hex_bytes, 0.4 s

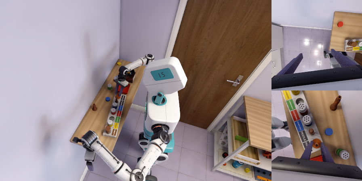R -50 1266 1035, -15 97 -19, -78 0 62, 34. L -155 1100 395, 0 100 0, 7 0 100, 128. Base. Camera 1335, 7 76 65, 100 -9 0

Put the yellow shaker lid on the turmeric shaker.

73F90D5E77B7831907BB9800800800800800800000800800800
